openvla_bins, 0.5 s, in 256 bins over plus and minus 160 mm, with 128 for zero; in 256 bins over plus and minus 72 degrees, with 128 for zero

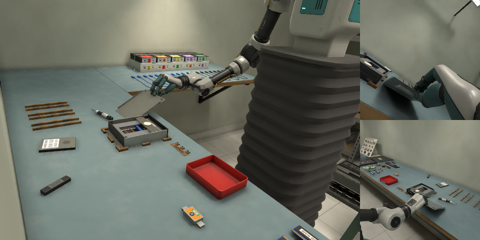R -108 -113 1105, -72 67 -19, -41 -63 -66, 0, tips 15 40 124, 23 50 126, 6 51 125, -10 43 56, -22 42 51. Base. Camera 1226, 9 -91 -40

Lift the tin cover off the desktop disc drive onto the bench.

134 168 154 127 128 129 1 128 128 128 128 129 128 129 128 128 128 128 128 128 128 128 128 128 128
